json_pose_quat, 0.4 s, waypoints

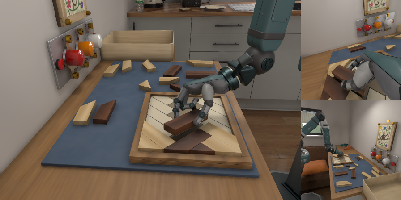R 559 0 65, 61 51 -61, 62 -78 -4, 25, tips 15 16 124, 16 69 125, 7 44 65. Base. Camera 773 446 382, -24 -85 -48, -96 28 -2
{"arm": {"position": [0.559, 0.000, 0.065], "rotation": [0.160, -0.850, -0.289, -0.411], "gripper": 0.025, "thumb": [0.015, 0.016, 0.124], "index": [0.016, 0.069, 0.125], "middle": [0.007, 0.044, 0.065]}, "base": [0.000, 0.000, 0.000]}

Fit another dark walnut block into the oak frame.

{"arm": {"position": [0.559, 0.000, 0.053], "rotation": [0.162, -0.851, -0.286, -0.409], "gripper": 0.011, "thumb": [0.016, 0.022, 0.123], "index": [0.016, 0.063, 0.124], "middle": [0.007, 0.044, 0.066]}}
